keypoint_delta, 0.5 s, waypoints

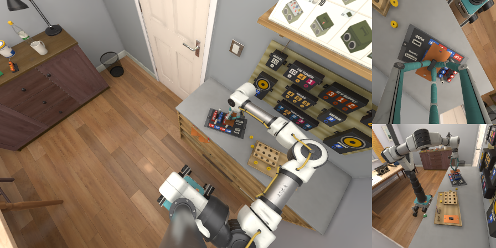R 300 908 446, 1 100 0, -93 1 36, 9, tips 0 -17 199, 6 4 198, -8 4 198. Base. Camera 1045, 0 92 40, 100 0 0

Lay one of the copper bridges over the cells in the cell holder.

R429521555491500504507500497t500516494i495487496m504489496 B500500500
